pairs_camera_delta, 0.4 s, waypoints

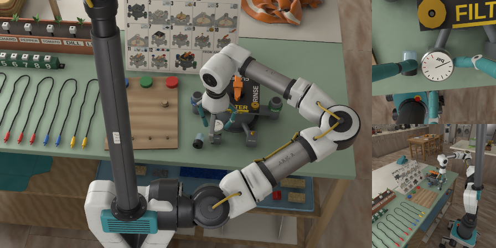R 93 20 1594, 2 57 82, 75 54 -39, 58, tips 0 -34 199, 34 18 200, -29 16 199. Base. Camera 1411, -2 -57 -82

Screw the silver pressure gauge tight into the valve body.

position x=+26 y=-22 z=+14 rotation rx=-0.2 ry=+0.0 rz=+0.1 grip=-3 thumb thumb_x=+0 thumb_y=+0 thumb_z=+0 index index_x=-5 index_y=-1 index_z=+0 middle middle_x=+0 middle_y=+1 middle_z=+0 | base forward=+0 left=+0 turn_left=+0.0
